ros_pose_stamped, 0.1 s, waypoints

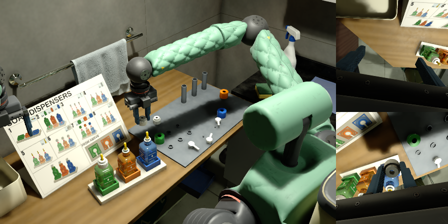R 610 103 993, 0 0 -100, -9 -100 0, 33. L 598 558 1137, 0 0 -100, 0 -100 0, 110. Camera -268 643 1776, 64 -48 -59, -60 -80 -1
right_pose: {position: {x: 0.6099, y: 0.1033, z: 0.9927}, orientation: {x: 0.999, y: -0.044, z: 0.000, w: 0.002}}
right_gripper: {position: 0.0334}
left_pose: {position: {x: 0.5980, y: 0.5576, z: 1.1372}, orientation: {x: -1.000, y: 0.000, z: 0.001, w: 0.000}}
left_gripper: {position: 0.1100}

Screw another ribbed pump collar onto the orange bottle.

right_pose: {position: {x: 0.5954, y: 0.1295, z: 1.0044}, orientation: {x: 0.999, y: 0.046, z: -0.001, w: 0.002}}
right_gripper: {position: 0.0284}
left_pose: {position: {x: 0.5980, y: 0.5573, z: 1.1375}, orientation: {x: -1.000, y: -0.001, z: 0.001, w: 0.000}}
